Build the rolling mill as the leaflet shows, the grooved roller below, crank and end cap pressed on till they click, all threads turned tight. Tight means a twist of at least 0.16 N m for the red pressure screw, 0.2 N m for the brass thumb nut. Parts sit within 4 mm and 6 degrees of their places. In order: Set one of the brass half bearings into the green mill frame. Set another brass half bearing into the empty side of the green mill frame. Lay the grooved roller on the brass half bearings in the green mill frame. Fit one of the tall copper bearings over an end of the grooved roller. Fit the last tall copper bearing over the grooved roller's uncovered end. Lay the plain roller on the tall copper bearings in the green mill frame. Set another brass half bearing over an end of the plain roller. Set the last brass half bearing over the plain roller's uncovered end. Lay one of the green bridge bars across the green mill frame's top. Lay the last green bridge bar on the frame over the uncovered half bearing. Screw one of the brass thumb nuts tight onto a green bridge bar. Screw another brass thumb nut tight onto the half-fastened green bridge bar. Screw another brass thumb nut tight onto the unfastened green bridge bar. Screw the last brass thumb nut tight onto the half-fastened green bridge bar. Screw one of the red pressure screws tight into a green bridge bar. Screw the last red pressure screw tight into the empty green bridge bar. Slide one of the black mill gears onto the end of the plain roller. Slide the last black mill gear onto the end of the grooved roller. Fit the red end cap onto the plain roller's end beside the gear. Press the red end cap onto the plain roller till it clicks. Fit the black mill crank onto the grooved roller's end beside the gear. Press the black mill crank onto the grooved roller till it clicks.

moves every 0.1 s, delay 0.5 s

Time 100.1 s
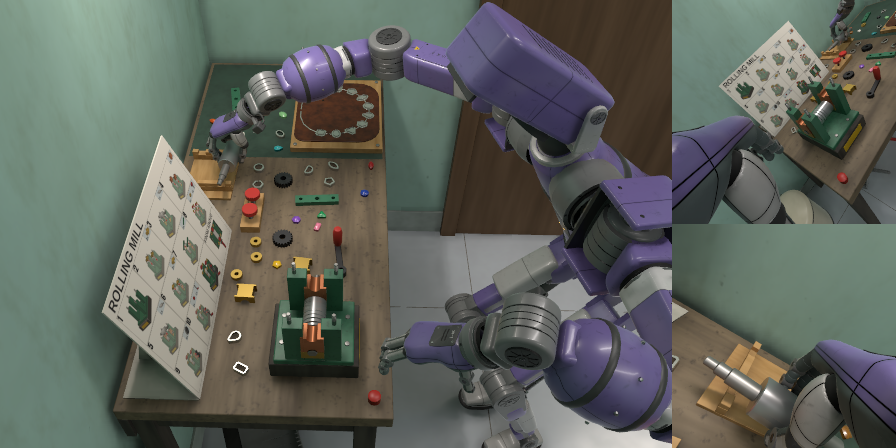C548 R435758539500600500401500515034t515522624i524571625m506572625r489543556e530698558 L533705365500600500590500457096t515512623i521394624m504394625r487393622e619688338

B517538469
B516536471
B515533472
B514531474
B512528477
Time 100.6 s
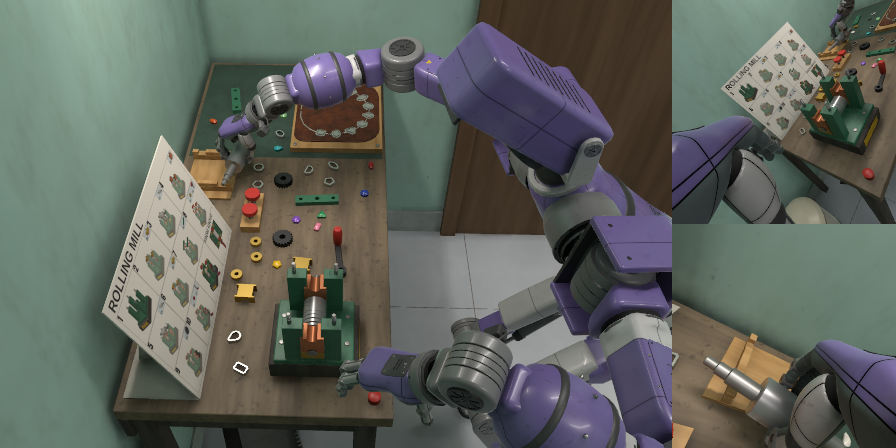C548 R439758538500600500404500527034t515522624i524571625m506572625r489543556e536698547 L518705355500600500585500447096t515512623i521394624m504394625r487393622e600688318

B511525480
B509521484
B507517487
B505512490
B504508493
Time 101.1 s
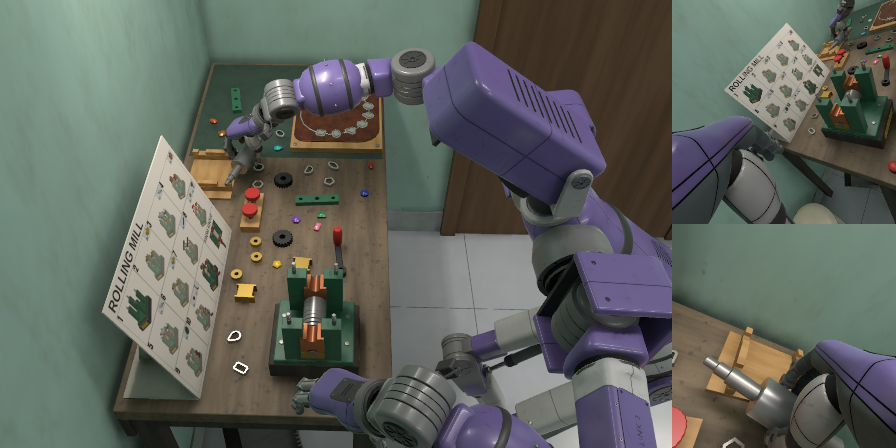C548 R444758537500600500407500537034t515522624i524571625m506572625r489543556e541698536 L502705346500600500579500438096t515512623i521394624m504394625r487393622e580688301

R501496500
hold
hold
hold
hold
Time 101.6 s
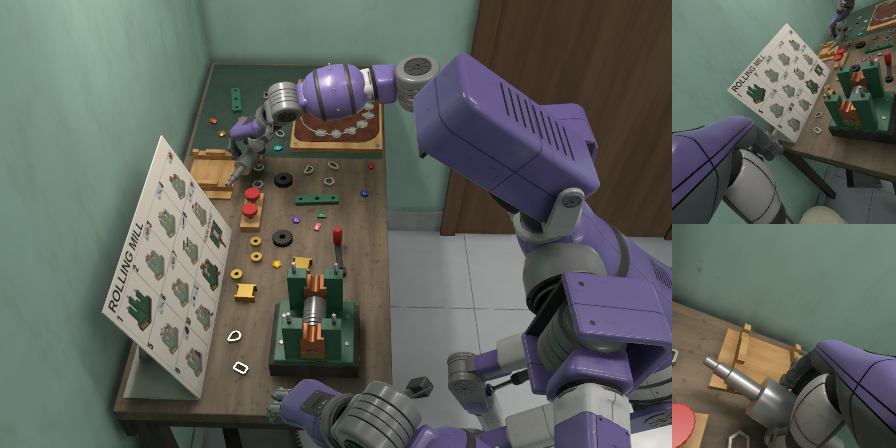C548 R446758536500600500409500542034t515522624i524571625m506572625r489543556e543698529 L494705342500600500575500434096t515512623i521394624m504394625r487393622e569688293

hold
R505489486500493500500
R510482471500484500500
R515473456500473500500
R519470449500464500500
